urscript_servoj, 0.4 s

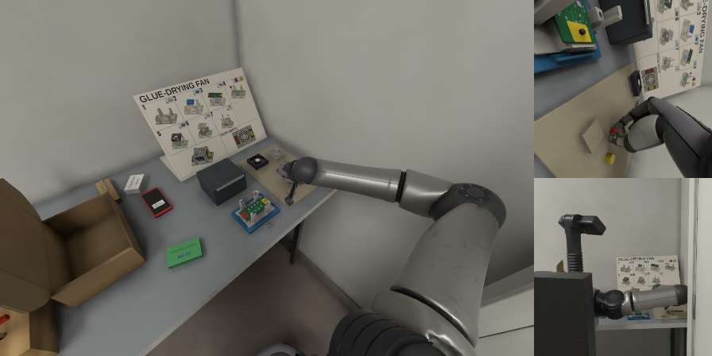R joints 123 76 46 111 -131 -50 29, 529 -339 18, 16 -43 -89, 96 26 5, 2, tips 11 28 105, 14 47 106, 5 36 59, -8 34 53. Torso joints 637. Base. Head -27 44. Camera 122 -39 514, 64 -33 -70, -46 -89 0
servoj([2.1486, 1.3300, 0.8108, 1.9424, -2.2855, -0.8681, 0.5088])
rq_move(250)
set_thumb([0.011, 0.028, 0.105])
set_index([0.014, 0.047, 0.106])
set_middle([0.005, 0.036, 0.059])
set_ring([-0.008, 0.034, 0.053])
set_torso([0.637])
set_base([0.000, 0.000, 0.0000])
set_head([-0.4772, 0.7698])

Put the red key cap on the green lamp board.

servoj([2.2575, 1.3982, 0.8362, 2.0127, -2.1062, -0.8555, 0.2190])
rq_move(255)
set_thumb([0.014, 0.036, 0.103])
set_index([0.015, 0.041, 0.104])
set_middle([0.005, 0.036, 0.057])
set_ring([-0.008, 0.035, 0.051])
set_base([0.000, 0.000, 0.0007])
